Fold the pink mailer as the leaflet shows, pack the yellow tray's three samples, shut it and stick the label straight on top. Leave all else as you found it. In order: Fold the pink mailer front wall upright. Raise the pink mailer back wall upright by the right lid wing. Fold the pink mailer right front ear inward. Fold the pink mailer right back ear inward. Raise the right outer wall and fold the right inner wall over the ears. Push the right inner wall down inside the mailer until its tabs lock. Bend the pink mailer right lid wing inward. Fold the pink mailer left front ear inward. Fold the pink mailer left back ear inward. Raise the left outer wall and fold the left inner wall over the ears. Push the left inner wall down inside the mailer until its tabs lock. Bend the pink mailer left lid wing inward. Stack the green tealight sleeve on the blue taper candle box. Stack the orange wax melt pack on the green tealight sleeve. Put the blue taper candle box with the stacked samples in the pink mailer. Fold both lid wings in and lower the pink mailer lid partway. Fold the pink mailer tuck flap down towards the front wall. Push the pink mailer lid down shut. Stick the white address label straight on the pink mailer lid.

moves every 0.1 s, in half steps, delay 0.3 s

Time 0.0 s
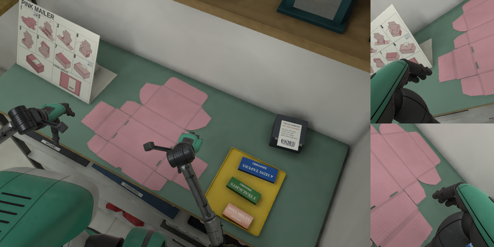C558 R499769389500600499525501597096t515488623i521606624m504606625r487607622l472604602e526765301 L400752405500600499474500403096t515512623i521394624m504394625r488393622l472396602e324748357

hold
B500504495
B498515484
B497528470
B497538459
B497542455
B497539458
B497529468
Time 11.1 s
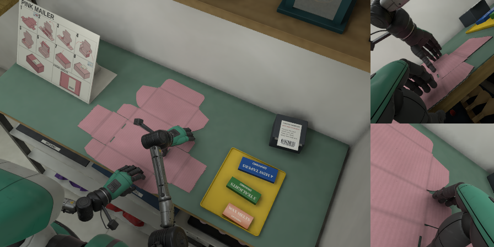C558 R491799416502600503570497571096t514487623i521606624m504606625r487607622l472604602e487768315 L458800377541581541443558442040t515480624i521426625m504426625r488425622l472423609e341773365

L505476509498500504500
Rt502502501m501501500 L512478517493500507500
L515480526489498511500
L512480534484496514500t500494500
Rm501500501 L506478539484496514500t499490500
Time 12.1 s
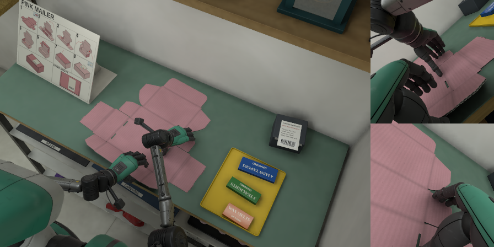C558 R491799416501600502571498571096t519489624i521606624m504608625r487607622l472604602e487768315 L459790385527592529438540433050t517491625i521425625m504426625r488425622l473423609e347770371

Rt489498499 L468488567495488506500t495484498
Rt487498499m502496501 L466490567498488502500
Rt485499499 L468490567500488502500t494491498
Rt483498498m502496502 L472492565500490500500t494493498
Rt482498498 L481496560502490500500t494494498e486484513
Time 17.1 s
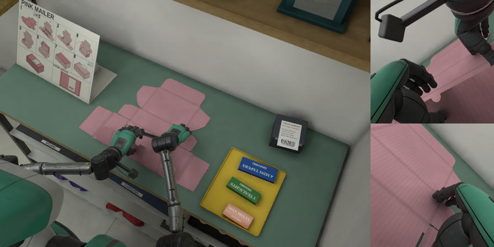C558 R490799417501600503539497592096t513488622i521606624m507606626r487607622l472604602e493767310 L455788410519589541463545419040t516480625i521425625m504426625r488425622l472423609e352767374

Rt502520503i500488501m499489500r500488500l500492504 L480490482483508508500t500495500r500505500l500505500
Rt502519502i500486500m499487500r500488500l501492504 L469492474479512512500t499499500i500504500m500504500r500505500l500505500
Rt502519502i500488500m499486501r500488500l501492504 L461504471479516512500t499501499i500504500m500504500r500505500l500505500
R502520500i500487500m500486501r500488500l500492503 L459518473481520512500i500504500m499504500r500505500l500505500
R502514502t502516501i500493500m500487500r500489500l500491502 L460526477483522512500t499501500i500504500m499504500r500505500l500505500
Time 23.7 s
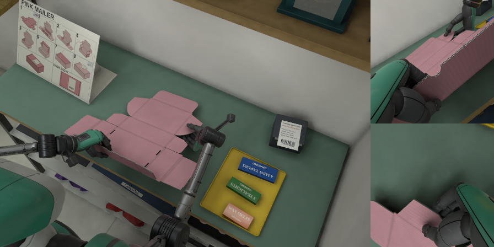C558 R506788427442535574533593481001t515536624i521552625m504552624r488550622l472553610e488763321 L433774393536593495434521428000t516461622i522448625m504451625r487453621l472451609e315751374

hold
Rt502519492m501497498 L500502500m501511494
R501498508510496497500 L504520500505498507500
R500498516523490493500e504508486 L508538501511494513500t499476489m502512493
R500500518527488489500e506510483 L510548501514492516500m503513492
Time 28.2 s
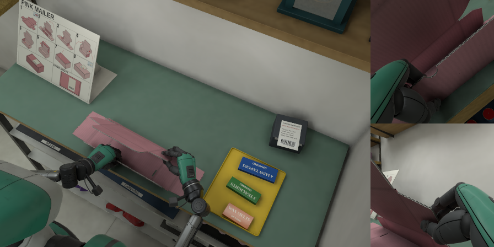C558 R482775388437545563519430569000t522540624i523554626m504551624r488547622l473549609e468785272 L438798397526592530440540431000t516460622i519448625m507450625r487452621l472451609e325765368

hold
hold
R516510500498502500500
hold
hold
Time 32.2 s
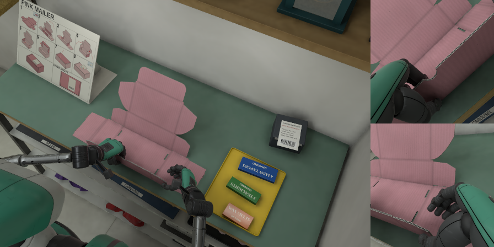C558 R482791376430567526541507591040t515519624i521575625m504575625r488575622l473576610e497769259 L440798398506600505435508424000t517461622i519448625m507450625r488453621l472451609e335762376

R495498560498496502500
R479500558498494502500
R464500548496492500500
R453500537496492500500t501503500
R447502524496492502500t502503500
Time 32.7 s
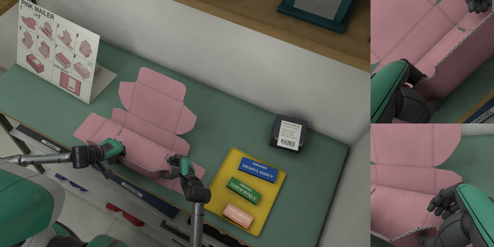C558 R482791389429566525540508591042t514518624i521575625m504575625r488575622l473576610e498771274 L440798398506600505435508424000t517461622i519448625m507450625r488453621l472451609e335762376

R444504514496492502500
R444504500496492502500
R451502488498492502500t502500500
R495494487500500500500
R543484491502508498500
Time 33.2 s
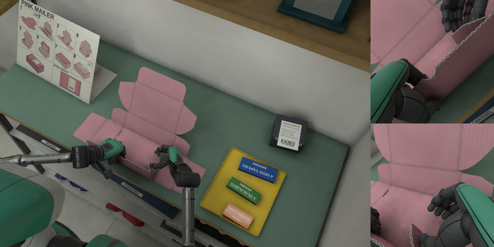C558 R471791396427566518533511594039t514521624i521575625m504575625r488575622l473576610e496773281 L440798398506600505435508424000t517461622i519449625m507450625r488453621l472451609e335762376

R576482487504512498500t501498500
R587488480504512498500
R591496478504512498500t499498500
R591502482504510498500
R588510508502506498500
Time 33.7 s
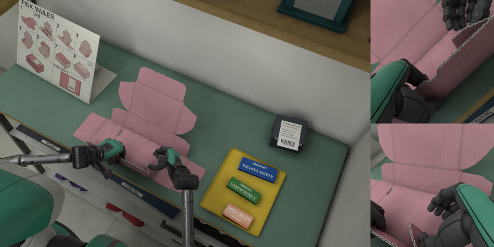C558 R476788392428566521536510593039t516520624i521575625m504575625r488575622l473576610e499771275 L440798398506600505435508424000t517461622i519449625m507451625r488453621l472451609e335762376

R582516538500504500500
R577518561500502500500
R569518566
R540516557
R507514545
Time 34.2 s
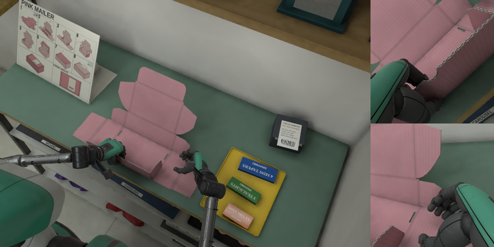C558 R497789392430566527542507591040t515519624i521575625m504575625r488575622l473576610e502768276 L440798398506600506435508424000t517461622i519449625m507451625r488453621l472451609e335762376

R476510530
R460506512
R459504485
R468498462
R469496452
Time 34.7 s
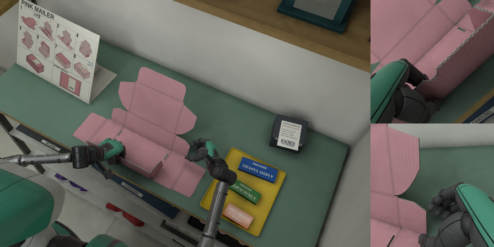C558 R504793405430567527542507591040t515519624i521575625m504575625r488575622l473576610e501768290 L440798398506600505435508424000t517461622i519449625m507451625r488453621l472451609e335762376

R463496453i500498500
R458496467500504500500
R452494480502508498500i500496500
R446492496502514498500
R445490508504518498500i500496500
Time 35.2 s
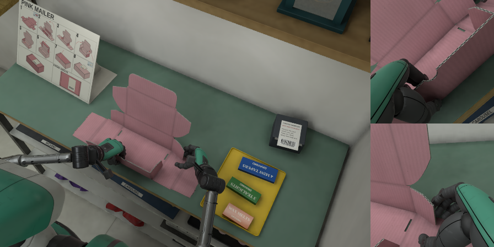C558 R494792395431567528543506590042t515519624i521577625m504575625r488575622l473576610e500770276 L440798398506600505435508424000t517461622i519449625m507451625r488453621l472451609e335762376

R449492522506520497500
R458496531506520497500
R463500538504520496500
R470496535504518498500
R484476518
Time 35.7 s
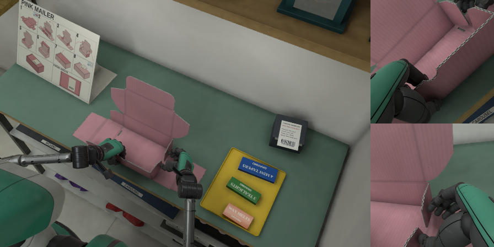C558 R482790396438567541556501583040t515519624i521573625m504575625r488575622l473576610e492775273 L440798398506600505435508424000t517461622i519449625m507451625r488453621l472451609e335762376

R500454500498498500500i500501500
R511442489496490500500
R512446487496488502500i500502500
R505466494
hold
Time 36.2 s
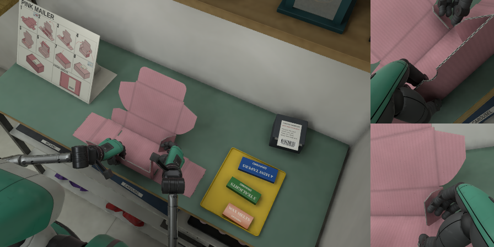C558 R477784400443567548563499577039t515519624i521572625m504575625r488575622l473576610e488778277 L440798398506600505435508424000t517461622i519449625m507451625r488453621l472451609e335762376

hold
hold
hold
hold
R501502506
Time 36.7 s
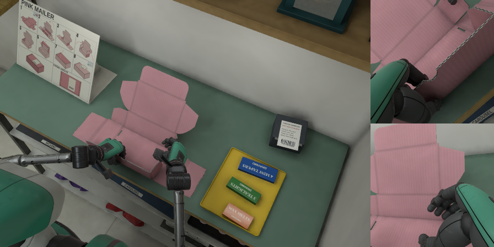C558 R478777398440567543559501581040t515519624i521574625m504575625r488575622l473576610e492775278 L440798398506600505435508424000t517461622i519449625m507451625r488453621l472451609e335762376

R501504506
hold
R500502504
hold
R504502500t500497500i500503500m500502500r500503500l500503500
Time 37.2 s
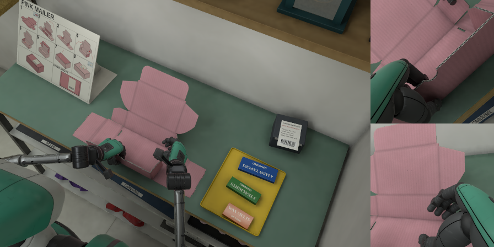C558 R479777398440567543559501581040t515519624i521574625m504575625r488575622l473576610e492776278 L440798398506600505435508424000t517461622i519449625m507451625r488453621l472451609e335762376

R536504488t500492500i500509500m500508500r500508500l500509500
R572506470t500487500i500514500m500513500r500513500l500511500
R591510460504496502500t500484500i500516500m500516500r500516500l500515497
R594514456510492503500t500482500i500516500m500517500r500517500l500514495
R594520456515488506500t500482499i500516499m500517500r500517500l500513494 L492522503
R594522456521484508500t500487499i500512499m500513500r500512500l499510495 L492520503
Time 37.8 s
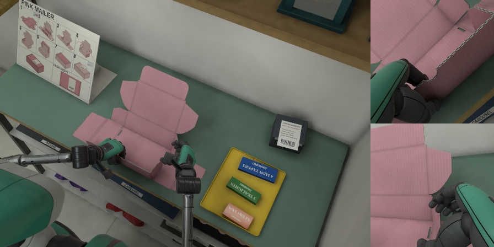C558 R491778393439566543558500581067t515506624i521588626m504588625r487588622l472590609e497772272 L440798398506600505435508424000t517461622i519449625m507451625r488453621l472451609e335762376

R594522454525482509500 L490504503
R592522456525482509500 L490486501
R575522464523482507500r500501500 L490468497498498502500
R553520476519484506500 L493454491500496500500
R529522489516488504500 L493452489500494500500
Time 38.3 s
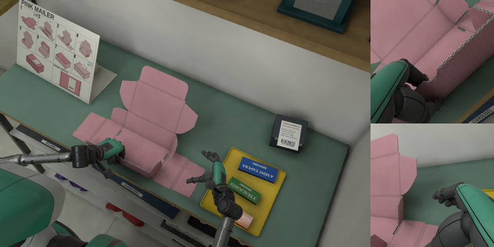C558 R513782382430555546548489587096t515488623i521604625m504606625r487606622l472604602e499769264 L439797398505600505435507424000t517461622i519449625m507450625r488453621l472451609e335762376

R512524503510492503500 L495452487500496502500
R503524510508494503500 L495452489500496502500
R501522512506496503500 L495454491500496502500e511488513
R499516508504498500500 L495472493e505490511
hold
